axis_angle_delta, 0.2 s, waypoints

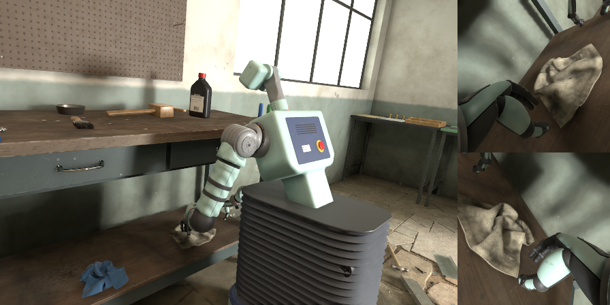R 576 -126 345, 12 6 -99, 90 41 13, 33, tips 13 16 104, 18 62 105, 4 62 105. L 543 135 346, 12 -5 -99, -95 27 -13, 34, tips 13 -16 104, 18 -62 105, 3 -63 105. Base. Camera -529 998 1085, 68 -70 -23, -70 -71 9

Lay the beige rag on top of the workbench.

right position: 3.1 1.3 -2.8; rotation: -0.31 0.66 -0.68 5.2; gripper: 3.4; thumb: 0.0 -0.1 0.0; index: 0.0 0.1 0.0; middle: 0.0 -0.1 0.0
left position: 2.2 -1.2 -2.8; rotation: 0.24 0.48 0.84 6.9; gripper: 3.5; thumb: 0.0 0.1 0.0; index: 0.0 0.0 0.0; middle: 0.0 0.0 0.0
base: 0.0 0.0 0.0
